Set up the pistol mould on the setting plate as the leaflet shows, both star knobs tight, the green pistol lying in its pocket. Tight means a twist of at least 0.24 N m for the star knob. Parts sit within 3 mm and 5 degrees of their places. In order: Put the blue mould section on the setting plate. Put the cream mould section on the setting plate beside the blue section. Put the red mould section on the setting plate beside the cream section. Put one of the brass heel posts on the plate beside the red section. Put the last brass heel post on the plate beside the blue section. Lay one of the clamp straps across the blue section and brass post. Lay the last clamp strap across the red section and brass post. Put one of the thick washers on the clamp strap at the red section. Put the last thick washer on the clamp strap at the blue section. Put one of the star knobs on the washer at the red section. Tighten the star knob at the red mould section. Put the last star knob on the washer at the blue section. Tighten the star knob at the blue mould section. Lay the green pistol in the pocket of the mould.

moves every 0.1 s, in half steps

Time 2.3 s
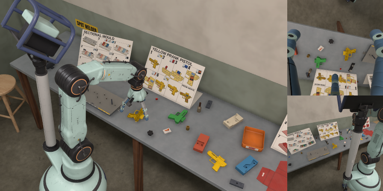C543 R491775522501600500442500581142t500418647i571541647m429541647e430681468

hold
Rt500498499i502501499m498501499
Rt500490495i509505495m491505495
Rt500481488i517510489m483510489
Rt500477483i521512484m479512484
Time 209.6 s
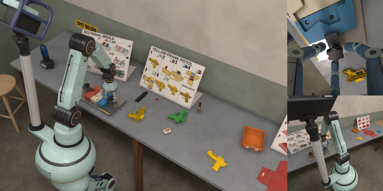C543 R446837609501600501599499515044t500470647i526515647m474515646e423703564

R500500500500384500500
R500500500499386499500
R500500500499386499500
R500500500499384501500
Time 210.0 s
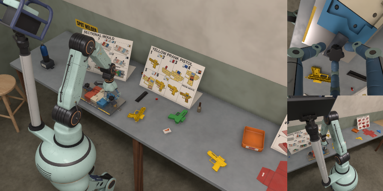C543 R446837609501600500550499586044t500470647i526515647m474515646e423703564

R500500500499386501500
R500502500500386500500
R500502500500382500500
R500500500500384500500
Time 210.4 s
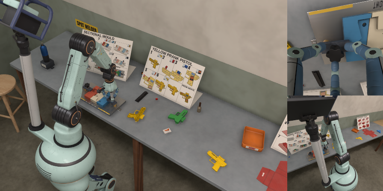C543 R446837609500600500465500593044t500470647i526515647m474515646e423704564

R500500500500386500500
R500500500499384499500
R500500500499384499500
R500500500500382500500
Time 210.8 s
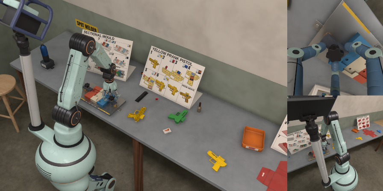C543 R446837609501600500406501533044t500470647i526515647m474515646e423704564

R500500500500384500500
R500500500500384500500t500501500i499499500
R500500500500384500500t500505500i496497500m503498501
R500500500500384500500
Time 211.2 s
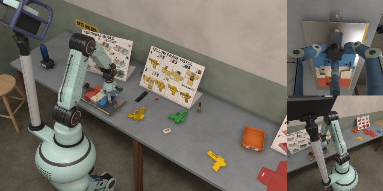C543 R446837609501600500415501447041t500472647i525514647m475515646e423704564

R500500500500416500500t500505500i496498500m504498500
R500500500500462500500t500505500i496498500m505497500
Rt500501500i496498500m505497500
Ri498499500m505498500
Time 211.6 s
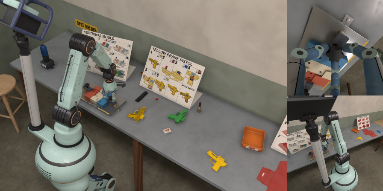C543 R446837609501600500441500419032t500475647i521512647m479512647e423704564

Rt500505498i495497498m505497498
R500500500500532500500t500512495i488493494m511494494
R500500500500580500500t500517493i482489490m518490490
R501500499500608500500t500517493i481489490m518489490
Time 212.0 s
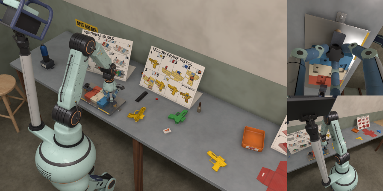C543 R446837609501600500414501448029t500477646i520511646m481512646e423704564

R501500499500616500500i481490490
R499500499500618500500m518488490
R499500499500618500500
R499500499500618500500
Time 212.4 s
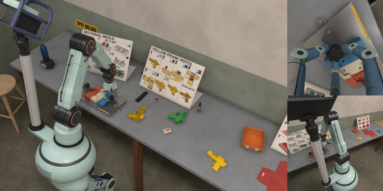C543 R446837609501600500406501535029t500477646i519512646m480511646e423704564

R500500500500616500500
R501500499500616500500
R500498497500620500500
R499498499500620500500
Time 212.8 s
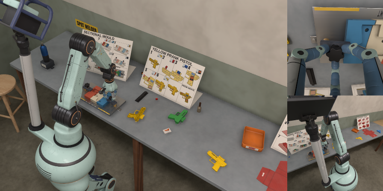C543 R446837609501600500470500595029t500478646i519512646m480512646e423704564

R500500500501616501500
R500500500501616501500
R500498500500616500500
R500500500500620500500
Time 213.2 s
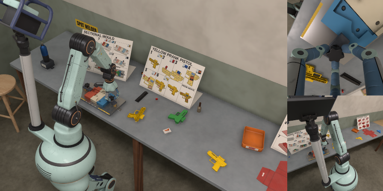C543 R446837609501600500555500584029t500478646i519512646m480512646e423704564

R500500500500618500500
R500498497500618500500
R500500497501620499500
R500500500501620499500
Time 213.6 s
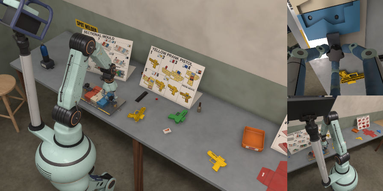C543 R446837609501600500600499509029t500478646i520512646m481512646e423704564

R500498500500618500500
R501500499501618501500
R500500497500620500500
R499498499500616500500
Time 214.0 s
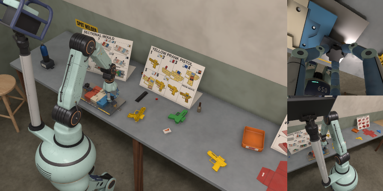C543 R446837609501600500569500427029t500478646i520511646m481512646e423704564

R500500500500618500500
R500500497500618500500m517487490
R499500499500618500500t500514494i483489491m516488490
R499500499500582500500t500507497i491495496m508494496
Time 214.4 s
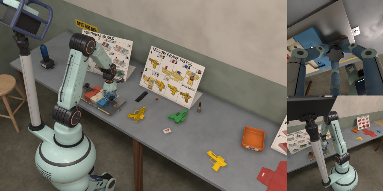C543 R446838609500600501490501400029t500477647i520511646m481511646e423704564

Rt500500499i500501500m500501500
R500500500500500500500t500498500i502502500m498502500
R500500500500488500500t500497500i503503500m496503500
R500500500499458499500t500495500i505503500m495503500
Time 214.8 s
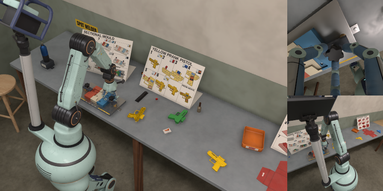C543 R446838609501600500491500400036t500474647i522513646m478513646e423704564

R500498500499416499500t500495500
R500498500500392500500t500497500
R500500500500386500500
R500500500500384500500
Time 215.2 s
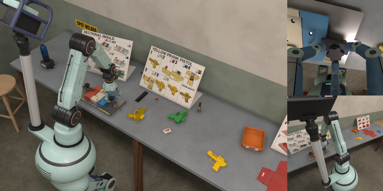C543 R446837609501600500566500425044t500470647i526515646m475515647e423704564

R500500500500384500500
R500500500500386500500
R500500500500384500500
R501500501500382500500
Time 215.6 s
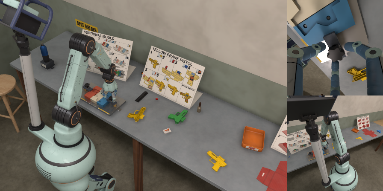C543 R445837609501600501600499503044t500470647i526515646m474515647e423704564

R501500501500384500500
R500500500499382499500
R500500500499384499500
R500498500499386501500
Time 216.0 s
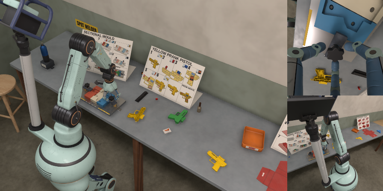C543 R446837609501600500560499580044t500470647i526515646m474515647e423704564

R500500500499384501500
R500500500500384500500
R500500500500384500500
R500500500499384499500
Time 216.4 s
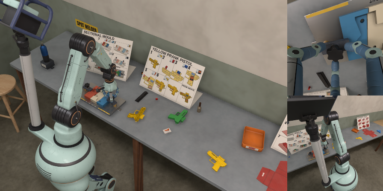C543 R446837609500600500477500597044t500470647i526515646m474515647e423704564

R500500500499384499500
R500500500500384500500
R500500500500386500500
R500498500500384500500
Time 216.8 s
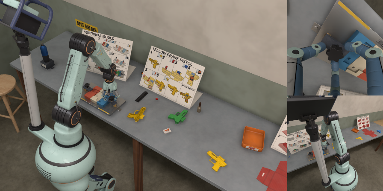C543 R446837609501600500410500544044t500470647i526515646m474515647e423704564

R500498500500384500500
R500500500500382500500
R499500499500382500500t500501500i499500500m501499500
R500500500499384499500t500505500i496498500m504497500
